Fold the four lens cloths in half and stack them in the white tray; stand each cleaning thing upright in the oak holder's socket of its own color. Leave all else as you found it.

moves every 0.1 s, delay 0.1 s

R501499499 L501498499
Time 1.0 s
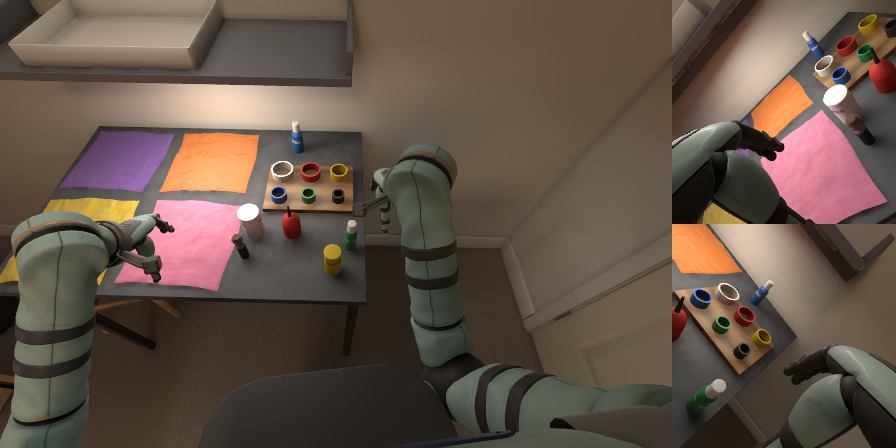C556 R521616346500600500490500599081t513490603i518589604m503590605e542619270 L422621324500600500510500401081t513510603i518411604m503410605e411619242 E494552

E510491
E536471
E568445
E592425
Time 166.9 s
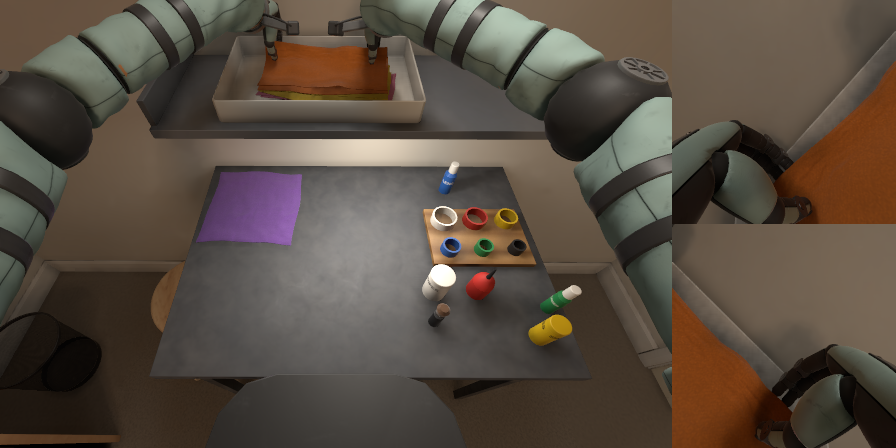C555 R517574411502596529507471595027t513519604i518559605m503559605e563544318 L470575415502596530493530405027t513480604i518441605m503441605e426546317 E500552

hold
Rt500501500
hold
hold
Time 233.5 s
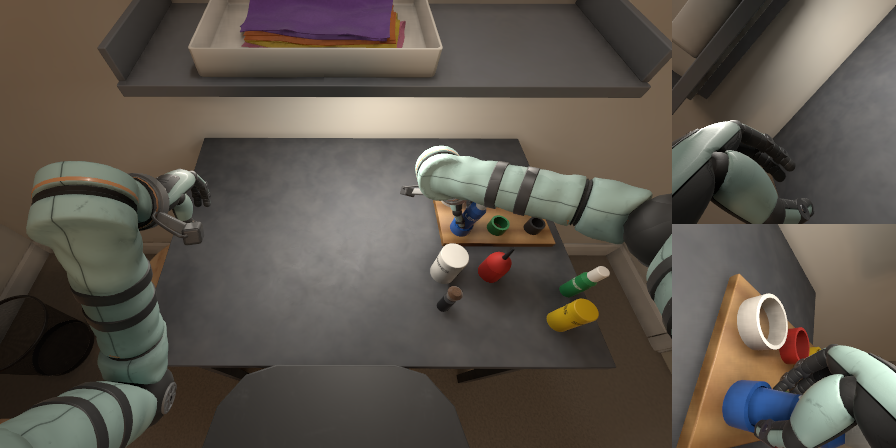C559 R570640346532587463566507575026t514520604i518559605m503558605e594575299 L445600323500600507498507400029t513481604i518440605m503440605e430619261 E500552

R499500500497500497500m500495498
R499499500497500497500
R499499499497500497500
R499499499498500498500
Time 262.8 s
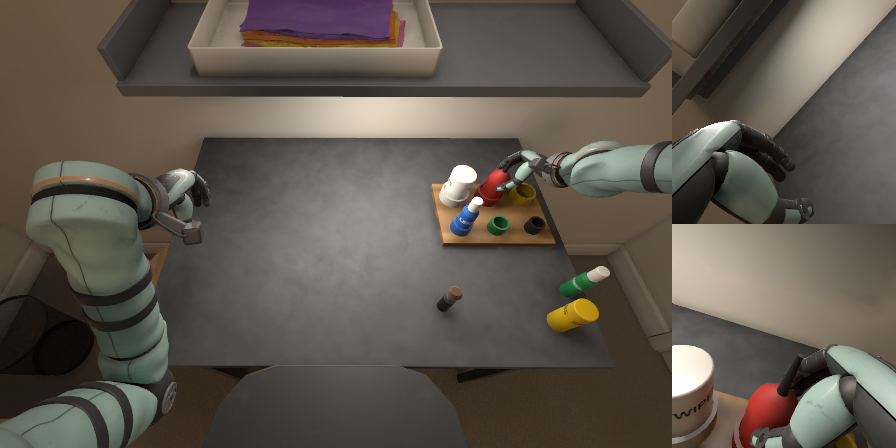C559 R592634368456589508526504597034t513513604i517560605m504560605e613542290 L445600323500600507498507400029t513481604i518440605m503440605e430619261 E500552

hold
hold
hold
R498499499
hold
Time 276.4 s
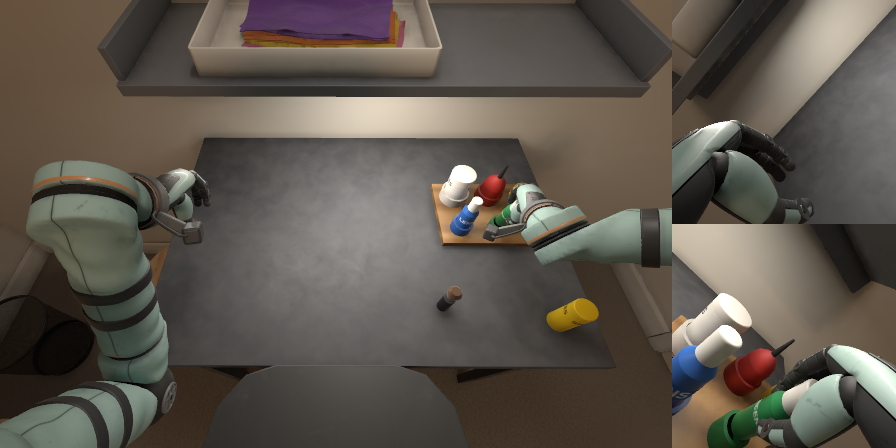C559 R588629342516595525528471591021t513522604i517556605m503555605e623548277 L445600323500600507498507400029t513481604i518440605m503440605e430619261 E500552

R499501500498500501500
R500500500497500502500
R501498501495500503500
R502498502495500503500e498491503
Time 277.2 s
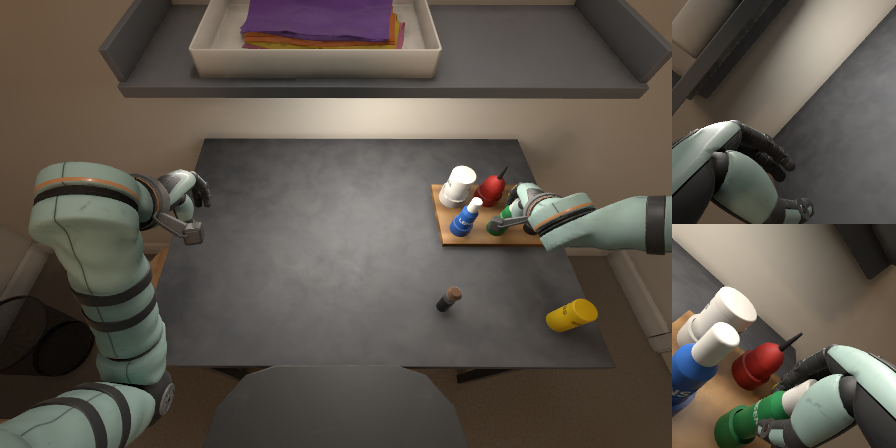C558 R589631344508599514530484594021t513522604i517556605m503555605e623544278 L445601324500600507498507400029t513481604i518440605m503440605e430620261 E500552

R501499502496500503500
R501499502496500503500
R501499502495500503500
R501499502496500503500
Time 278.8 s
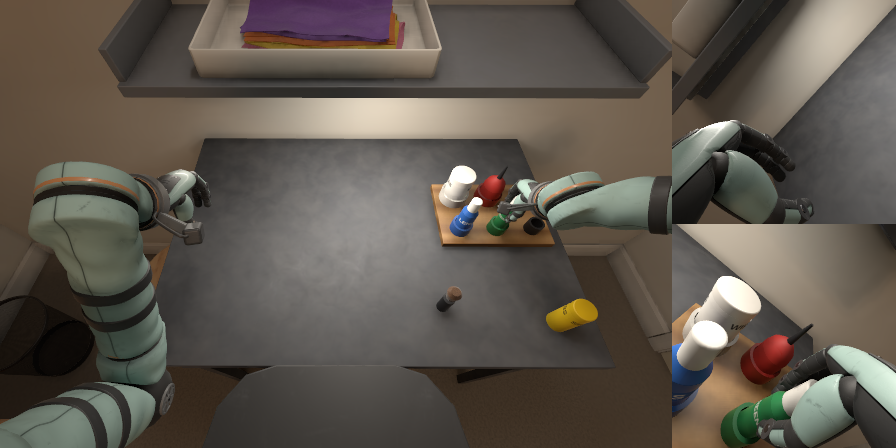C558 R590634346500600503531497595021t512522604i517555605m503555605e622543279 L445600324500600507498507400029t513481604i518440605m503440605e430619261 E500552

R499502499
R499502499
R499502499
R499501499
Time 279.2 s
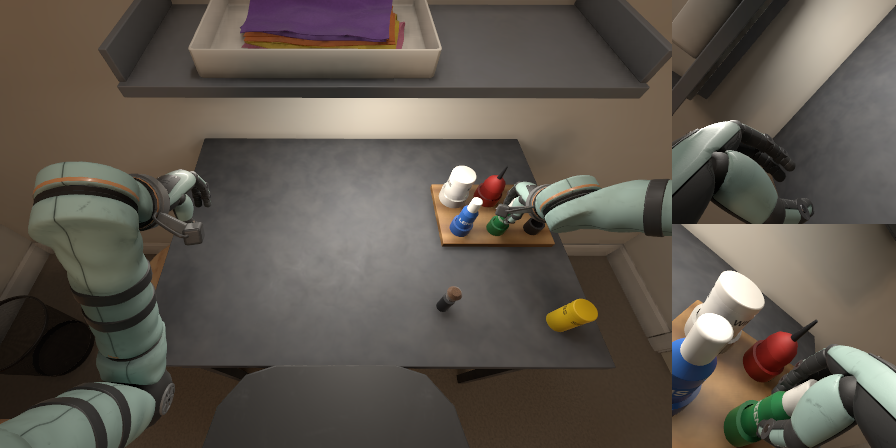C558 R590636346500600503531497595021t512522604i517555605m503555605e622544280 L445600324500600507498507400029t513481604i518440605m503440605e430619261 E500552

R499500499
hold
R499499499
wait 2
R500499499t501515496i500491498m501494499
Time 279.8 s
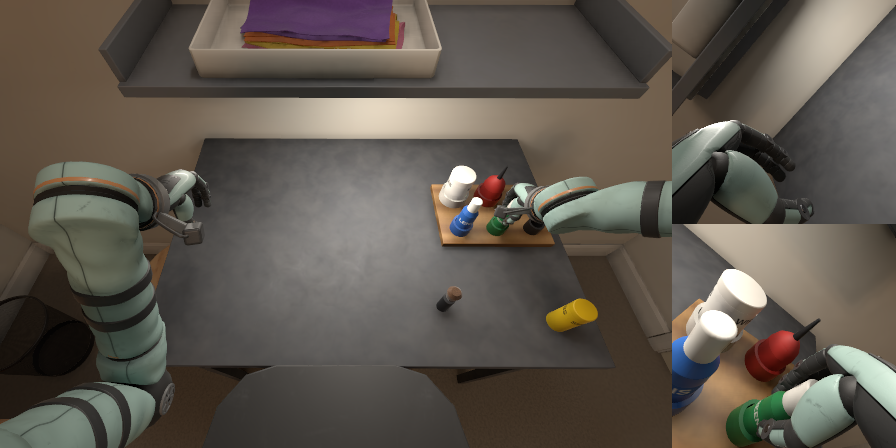C558 R590636346500600503531497595021t512522604i517555605m503555605e622545280 L445600324500600507498507400029t513481604i518440605m503440605e430619261 E500552

Rt500505499i500497500m500498500
Rt500499500i500501500m500501500
Rt500499500
Rt500498500i500502499m500502499
Rt500498500i500502500m500502500
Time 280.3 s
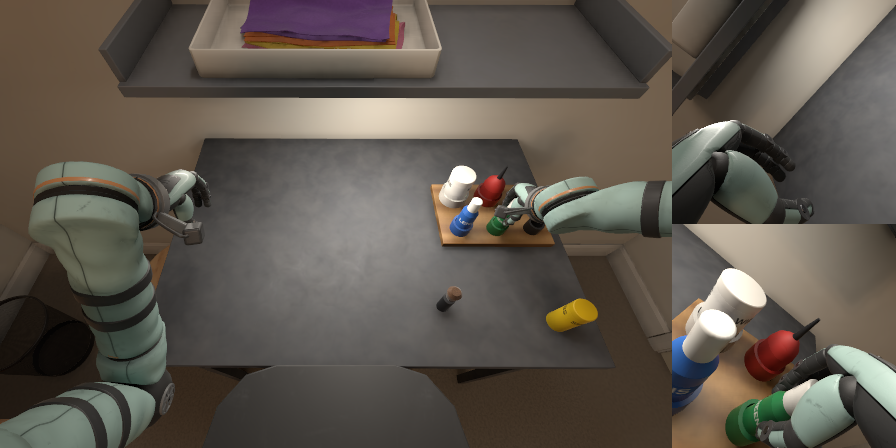C558 R590636346500600503531497595025t512520604i517558605m503557605e622545280 L445600324500600507498507400029t513481604i518440605m503440605e430619261 E500552

Rt500494500i500506500m500507500
Rt500490500i500511501m500511500
Ri500509500
Ri500505500
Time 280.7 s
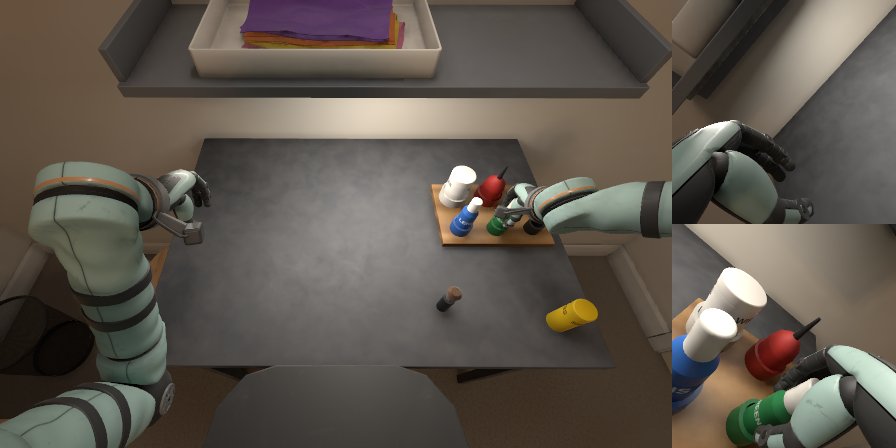C558 R590636346500600503531497595043t512512605i517567605m503567605e622545280 L445600324500600507498507400029t513481604i518440605m503440605e430619261 E500552

Rt501498500
hold
Rm501500500
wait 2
R501493499t500495500i500506500m500505500
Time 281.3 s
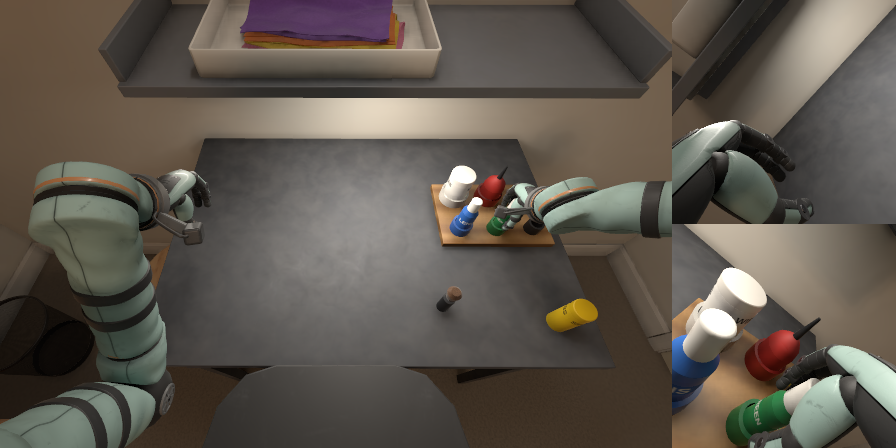C558 R590636345500600503531497595047t513509604i517568605m504569605e622545280 L445600324500600507498507400029t513481604i518440605m503440605e430619261 E500552

R504487498m500506500
R509481496t500495500i500505500
R515478494
R519479492
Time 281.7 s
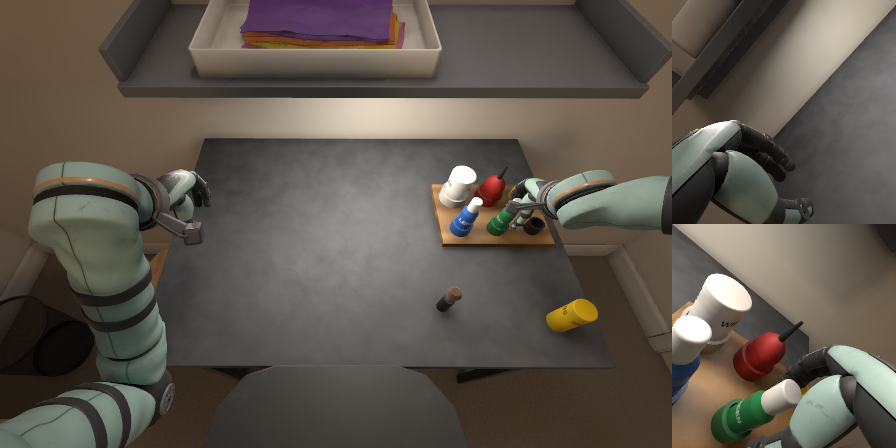C558 R595628344500600503531497595057t513504605i518574605m504574605e624540275 L445600324500600507498507400029t513481604i518440605m503440605e430620261 E500552

R521481489
R521486486
R520490482
R517494477500500502500
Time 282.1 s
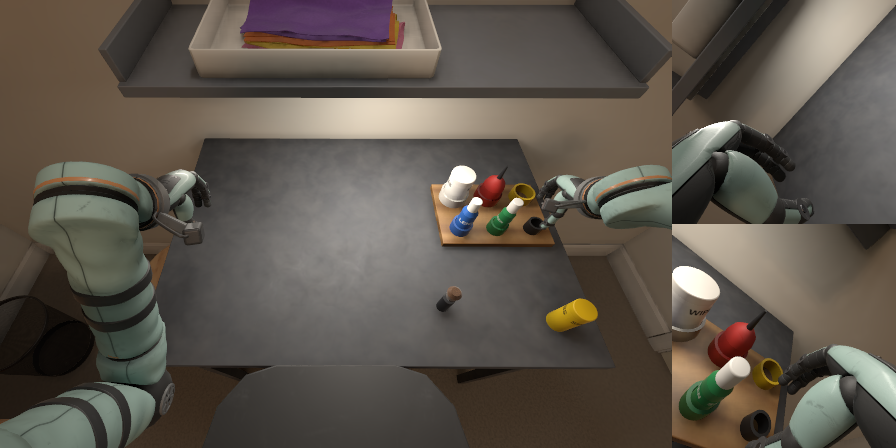C558 R605623337499600503531497595058t513504605i518574605m504574605e628534265 L445600324500600507498507400029t513481604i518440605m503440605e429620261 E500552

R512497473500499504500
R510498472500498505500
R509498471500497506500
R506499471500498506500
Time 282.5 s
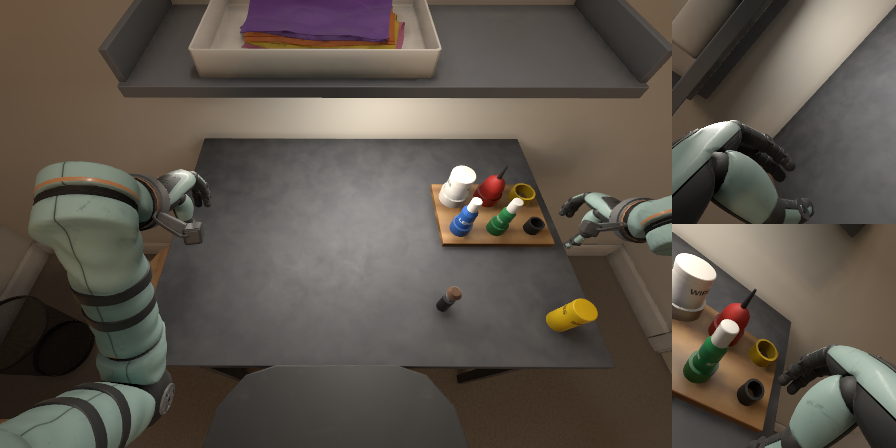C558 R609623325491600503528499596058t513504605i518574605m504574605e630530253 L445600324500600507498507400029t513481604i518440605m503440605e429619261 E500552

R504499471501498505500
R503499470501498504500
R502499470500499503500
R501500470
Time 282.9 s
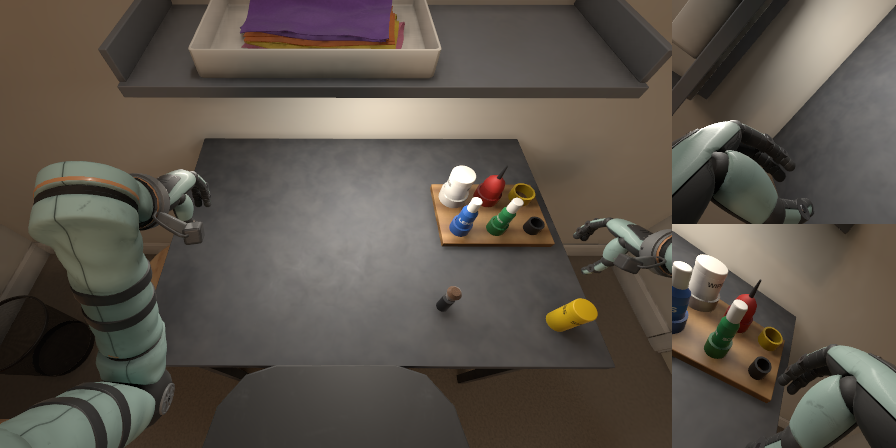C558 R610623314486599504526500597058t513504605i518574605m504574605e630526243 L445600324500600507498507400029t513481604i518440605m503440605e429619261 E500552

R500502470
R499504470
R499505472
R499506475e499499488
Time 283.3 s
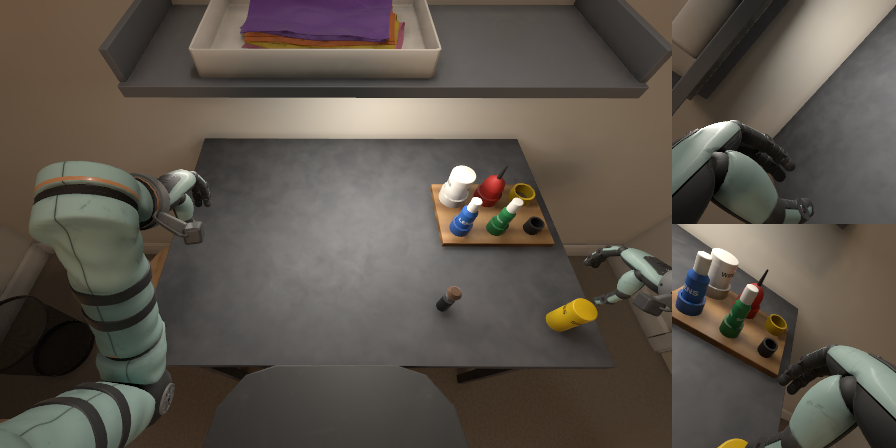C558 R610625301486599504526500597058t513504605i518574605m504574605e629523236 L445600324500600507498507400029t513481604i518440605m503440605e429619261 E500552

R499505479
R499503485
R499502489
hold
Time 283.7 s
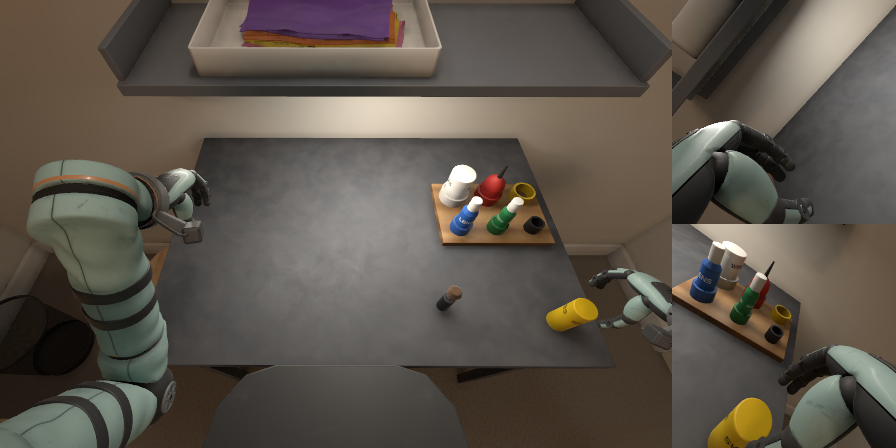C558 R610627294486599504526500597058t513504605i518574605m504574605e629523233 L445600324500600507498507400029t513481604i518440605m503440605e430619262 E500552

hold
hold
R499502499
R499505499
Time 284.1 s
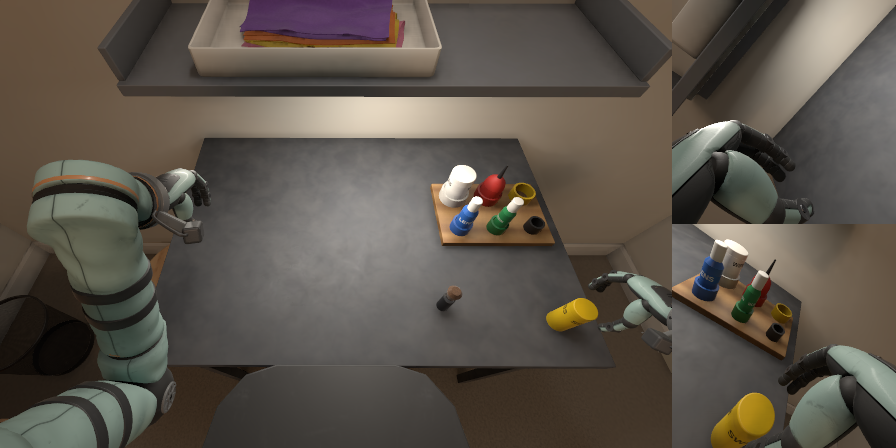C558 R610628294486599504526500597058t513504605i518574605m504574605e629523234 L445600324500600507498507400029t513481604i518440605m503440605e430619262 E500552

R498510499
R496513500
R496515500
R497515500500500500500
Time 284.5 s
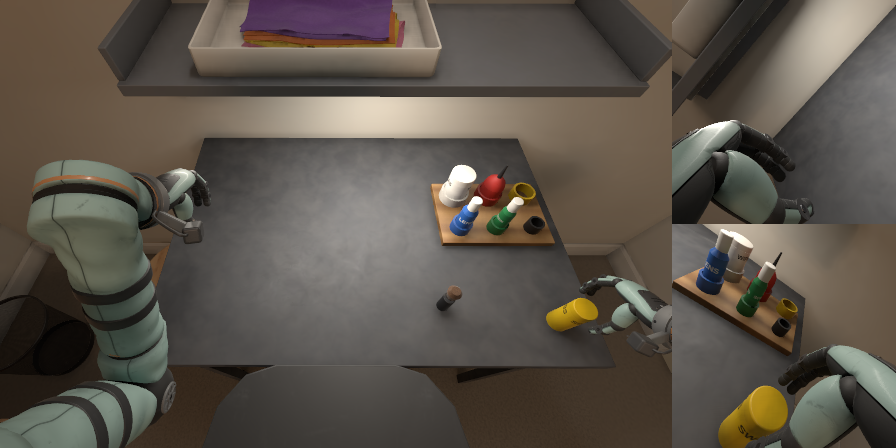C558 R609634294486599504526500597058t513504605i518574605m504574605e630527240 L445600324500600507498507400029t513481604i518440605m503440605e430619262 E500552

R497513499
R497510499
R498507499
R499504500
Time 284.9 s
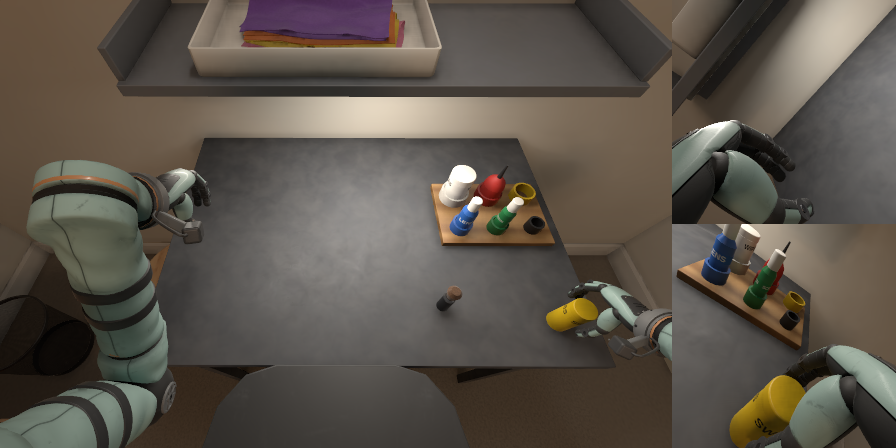C558 R608640294485599504526500597058t513504605i518574605m504574605e631531245 L445600324500600507498507400029t513481604i518440605m503440605e430619261 E500552

R499501500
hold
R499498499
hold
Rt500503500i500497500m500497500
Rt500505500i500495500m500495500
Rt500505500i500495500m500495500
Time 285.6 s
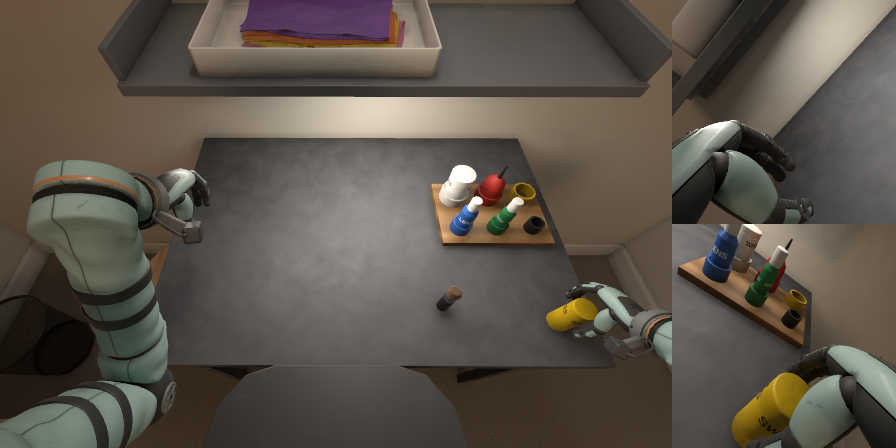C558 R608640294485599504526500597053t513506605i518572605m504572605e631531246 L445600324500600507498507400029t513481604i518440605m503440605e430619262 E500552

Rt500505500i500495500m500495500
Rt500504500i500495500m500495500
Rt500504500i500495500m500495500
Rt500504500i500495500m500495500
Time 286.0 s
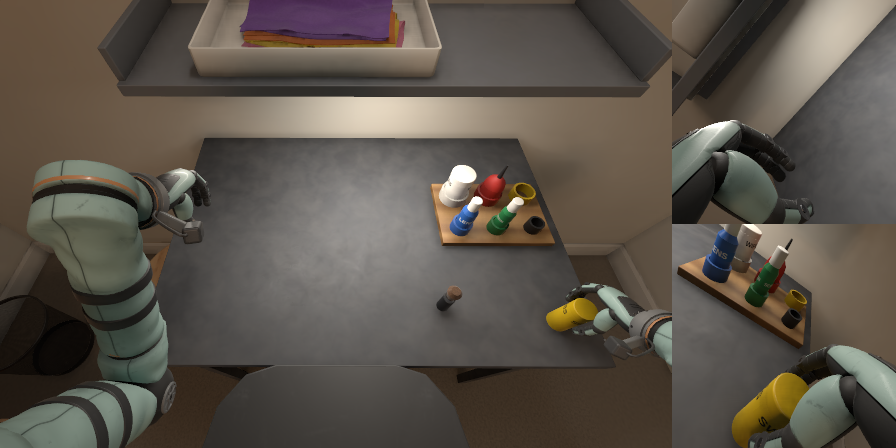C558 R608640294485599504526500597043t513511605i517566605m504567605e631531246 L445600324500600507498507400029t513481604i518440605m503440605e430619261 E500552

Rt500504500i500495500m500495500
Rt500504500i500495500m500495500
Rt500504500i500495500m500495500
Rt500499500i500501500m500497500
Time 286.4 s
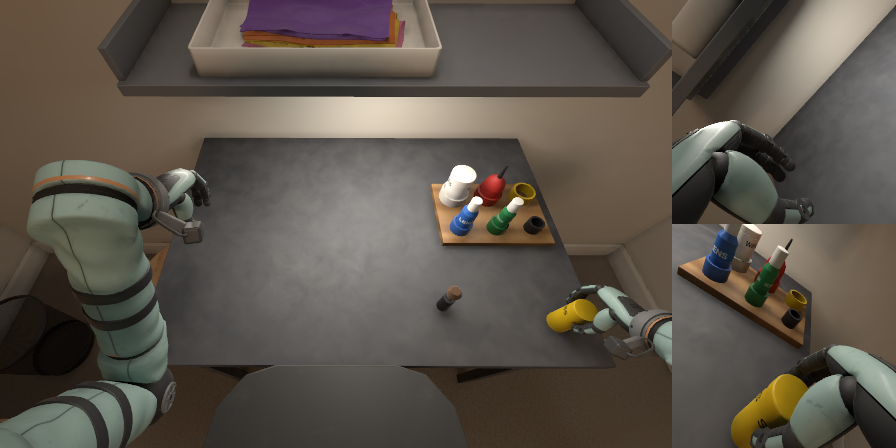C558 R608640294485599504526500597035t513513605i518561606m504560606e631531246 L445600324500600507498507400029t513481604i518440605m503440605e430619261 E500552

Rt500507499i500496499
Rt501515497i500492498m500497498
Rt501521495i500488497m500495498
Rm500494498
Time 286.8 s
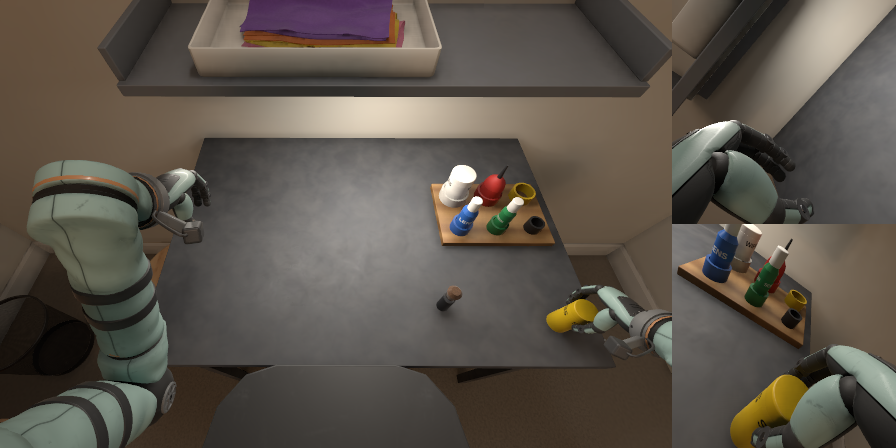C558 R608640294485599504526500597033t513515604i518561605m504561605e631531246 L445600324500600507498507400029t513481604i518440605m503440605e430619261 E500552

Rt501519496i499487497m500493498
hold
hold
R499492501
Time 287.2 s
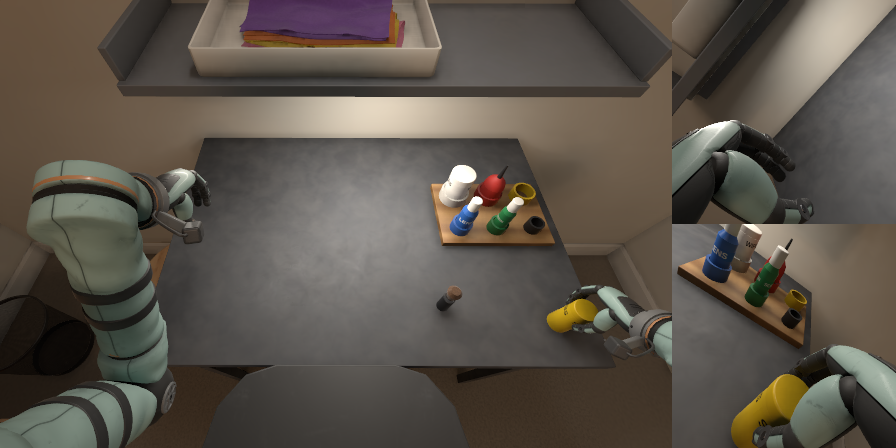C558 R608640294485599503526500597032t513516604i517560605m503560605e631531246 L445600324500600507498507400029t513481604i518440605m503440605e430619261 E500552

R499486503
R500482510
R501480517500501500500
R502482523500502500500
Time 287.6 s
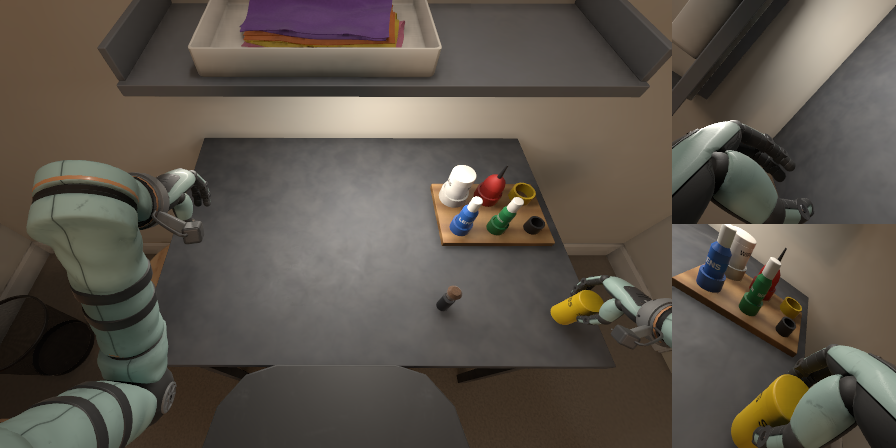C558 R608633299485599504527500596032t513516604i517560605m503560605e631528242 L445600324500600507498507400029t513481604i518440605m503440605e430619262 E500552

R502487527500503500500
R503491529501504500500
R503492529501504500500
R502492529500505500500
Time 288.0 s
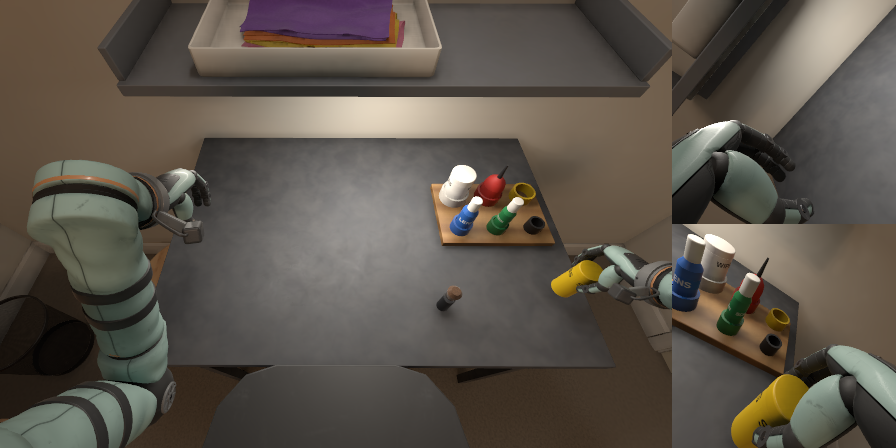C558 R610630311485599504532500595032t513516604i517560605m503560605e631529246 L445600324500600507498507400029t513481604i518440605m503440605e430619261 E500552

R501492529501505499500
R501493528503505498500
R500492528505505496500
R499493527507506495500
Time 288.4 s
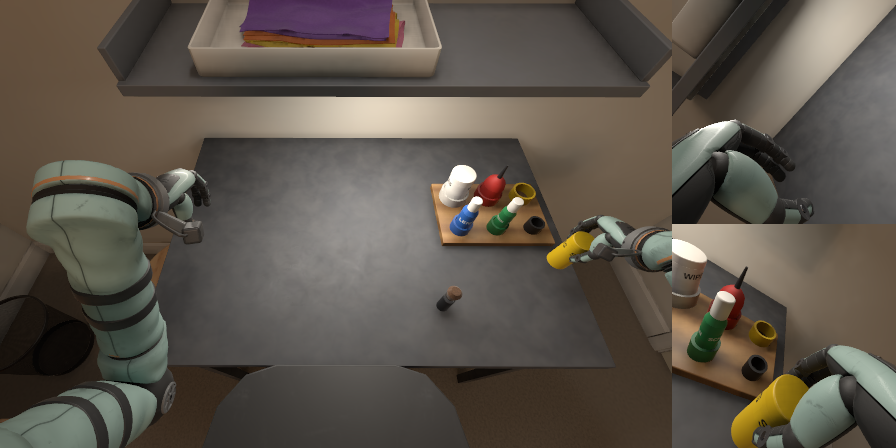C558 R611627325488599509539496592032t513516604i517560605m503560605e630531254 L445600324500600507498507400029t513481604i518440605m503440605e430619261 E500552

R499493526508506494500
R499494526509505493500
R499494527509505493500
R498495528507504495500
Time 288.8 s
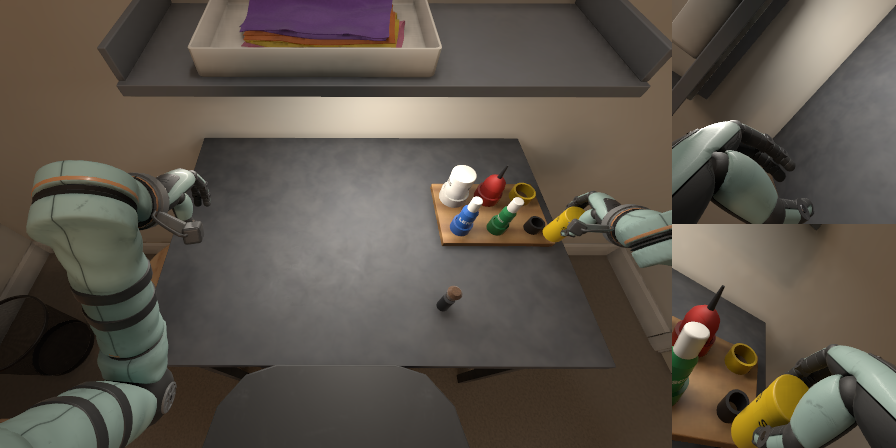C558 R611625337499598522546481587032t513516604i517560605m503560605e629535262 L445600324500600507498507400029t513481604i518440605m503440605e430619261 E500552

R498497528505503496500
R498498529
R498499529
R496500529
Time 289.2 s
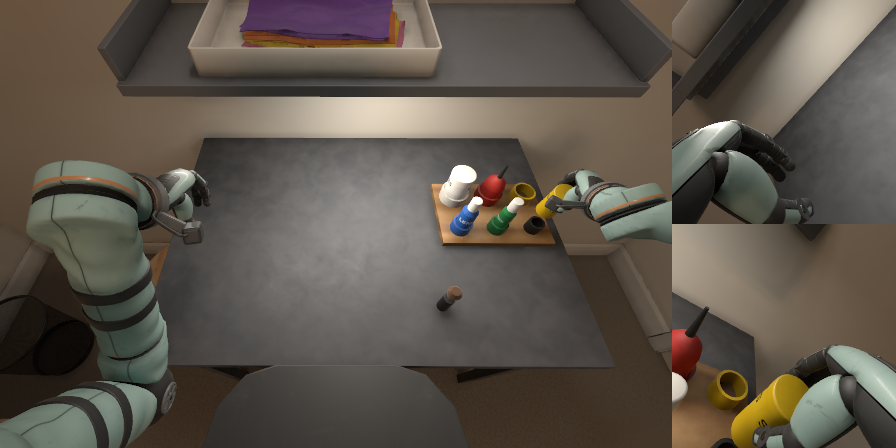C559 R611625351503597526547476585032t513516604i517560605m503560605e626538271 L445600323500600507498507400029t513481604i518440605m503440605e430619261 E500552

R495502528
R495502525
R495502520
R496501514
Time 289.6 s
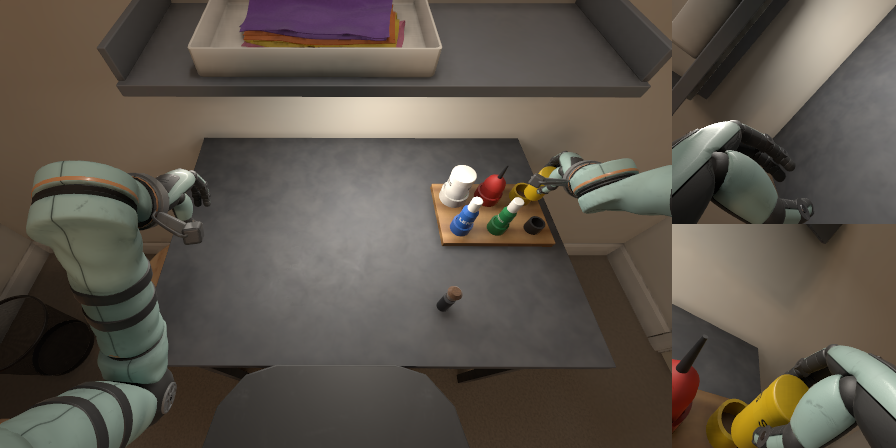C559 R609627362503597526547476585032t513516604i517560605m503560605e621542280 L445600323500600507498507400029t513481604i518440605m503440605e430619261 E500552

R498500509501500500500
hold
R499498500
R499498499
hold
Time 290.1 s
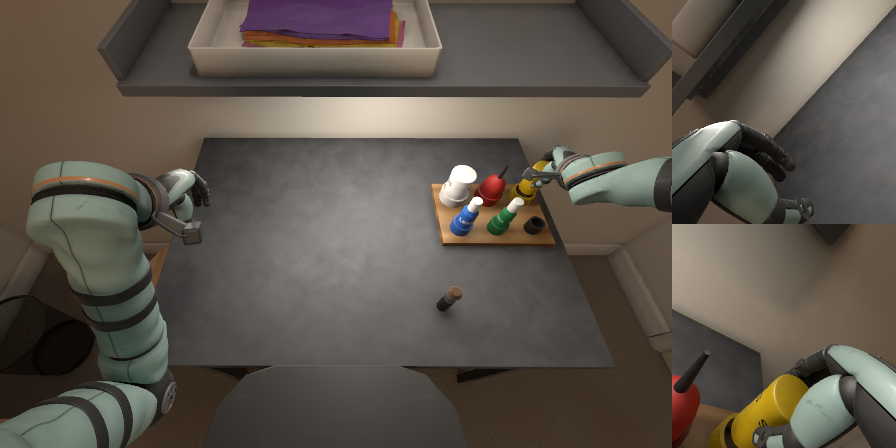C559 R609628365503596526547475585032t513516604i517560605m503560605e620543281 L445600323500600507498507400029t513481604i518440605m503440605e430619261 E500552

hold
R499499499
R499500499
R499501499
R499501499
R499501499
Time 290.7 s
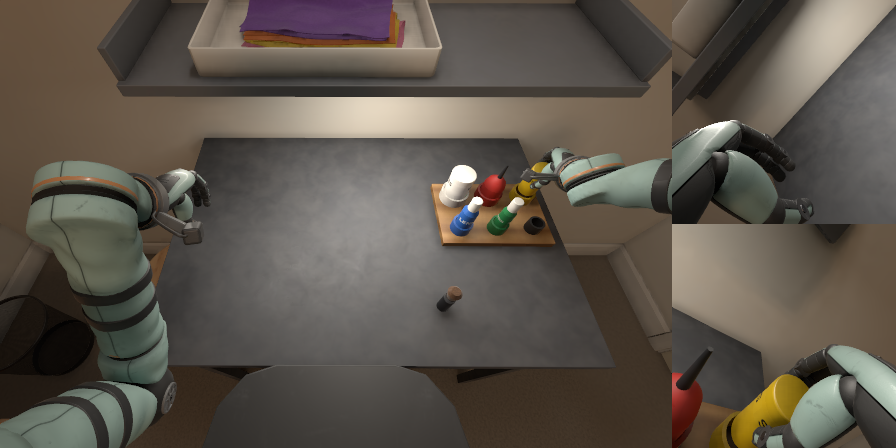C559 R609629365503596526547475585032t513516604i517560605m503560605e620544282 L445600323500600507498507400029t513481604i518440605m503440605e430619261 E500552

R499501498
R499502498499500500500
R499502499
R500500500498500502500
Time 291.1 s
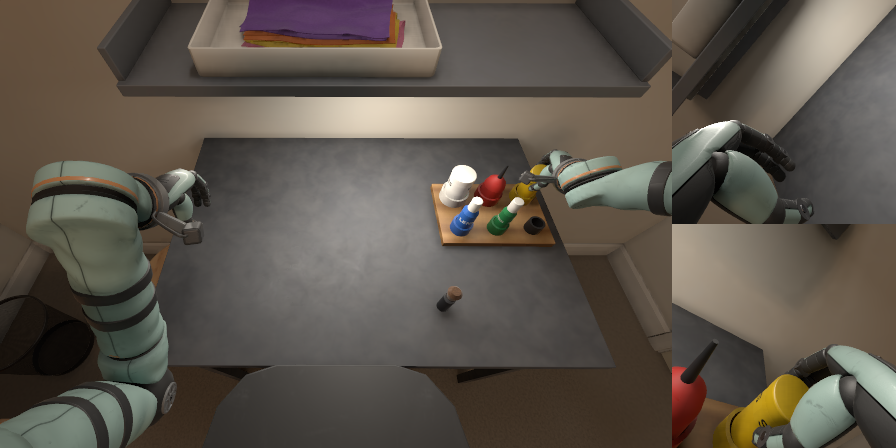C559 R609630365503597525547476585032t513516604i517560605m503560605e620545282 L445600323500600507498507400029t513481604i518440605m503440605e430619261 E500552

R501499501496500504500
R501498502495500504500
R501498502496500503500e495494507
R502499501496500503500
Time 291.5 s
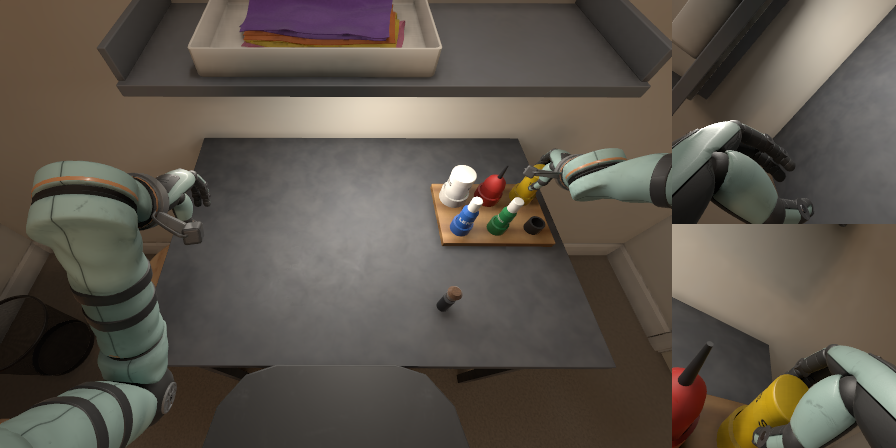C559 R610631366497598518548485586032t513516604i517560605m503560605e619543284 L445600323500600507498507400029t513481604i518440605m503440605e430619261 E500552

R501499501495500504500
R501499502495500504500
R501499502496500503500
R501499501497500503500
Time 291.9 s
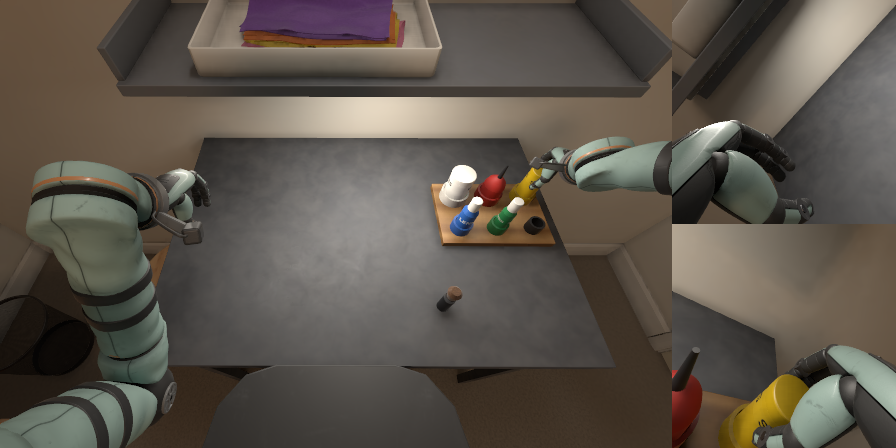C559 R611632367491599512549494587032t513516604i517560605m503560605e617541286 L445600323500600507498507400029t513481604i518440605m503440605e430619261 E500552

R501499501497500502500
R500499501498500501500
R500499500499500501500
hold
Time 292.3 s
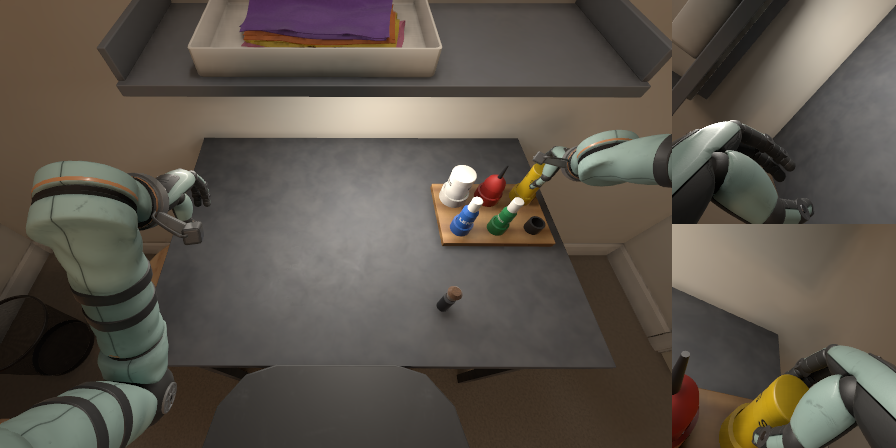C559 R611632367488599509549498587032t513516604i517560605m503560605e616540288 L445600323500600507498507400029t513481604i518440605m503440605e430619261 E500552

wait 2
R500499499
R500502499
R499503499
R499502499
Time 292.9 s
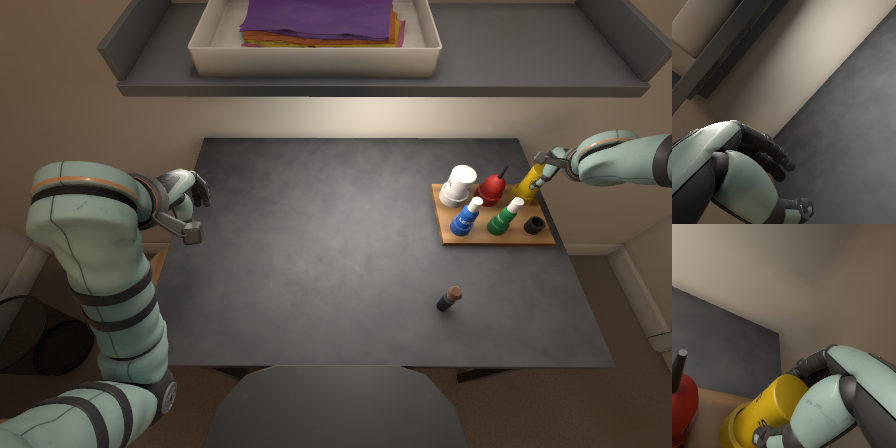C559 R611633367488599509549498587032t513516604i517560605m503560605e615541288 L445600323500600507498507400029t513481604i518440605m503440605e430619261 E500552

R499502499
R499503499
R499503499
R499502499
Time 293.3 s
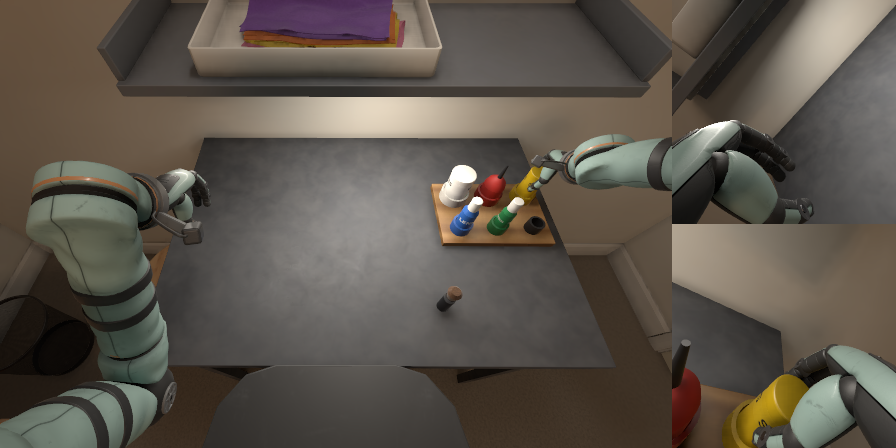C559 R611635367488599509549498587032t513516604i517560605m503560605e615543289 L445600323500600507498507400029t513481604i518440605m503440605e430619261 E500552

R499501499
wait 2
R499499498t501515497i500490498m500495498
Rt500505500i500497500m500498500
Rt500499500i500501500m500501500
